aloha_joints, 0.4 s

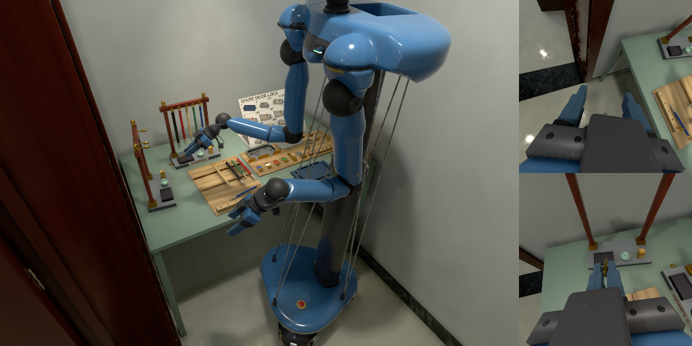R joints 18 -8 114 24 -56 -34, 549 -292 1043, 81 8 -58, 16 -98 8, 11. L joints 16 -21 135 24 -79 -24, 420 222 1064, 62 -23 -75, -23 -97 11, 62. Torso joints 822. Base. Camera 490 962 1851, -17 -77 -61, -97 23 -1
[0.280, -0.367, 2.358, 0.415, -1.387, -0.417, 0.66, 0.319, -0.135, 1.982, 0.414, -0.980, -0.597, 0.11, 0.822, 0.000, 0.000, 0.000]

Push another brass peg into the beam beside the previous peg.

[0.280, -0.367, 2.359, 0.415, -1.386, -0.417, 0.65, 0.436, -0.032, 1.806, 0.814, -0.774, -0.927, 0.00, 0.822, 0.000, 0.000, 0.000]
